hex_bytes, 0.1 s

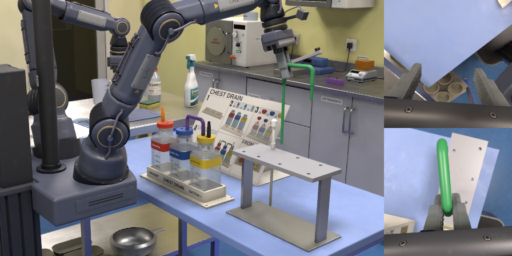R 263 249 1498, 26 95 -16, -54 0 -84, 11. L -266 392 2038, 0 100 -1, -12 -1 -99, 74. Base. Camera 1534, 0 26 97, 100 -1 0

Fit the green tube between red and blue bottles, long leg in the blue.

73C7E07978647EE69DEF37FD7FD801800800800532800800800
